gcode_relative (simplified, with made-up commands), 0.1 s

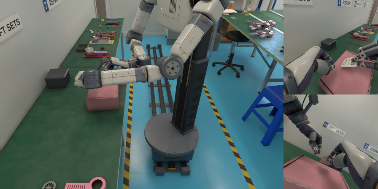R 500 -34 144, 79 -15 -60, 55 -28 79, 0, tips 15 41 124, 17 53 125, 7 43 69, -10 41 61, -21 40 55. L 586 -10 131, -38 -45 -81, -52 82 -21, 0, tips 15 -38 124, 16 -56 126, 6 -43 74, -10 -40 66, -21 -39 60. Camera 780 826 671, -41 -69 -60, -86 51 0

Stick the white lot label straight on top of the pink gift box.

T1 G91 G1 X1.1 Y0.2 Z-4.2 A1.4 B-0.3 C-1.5 S0.0
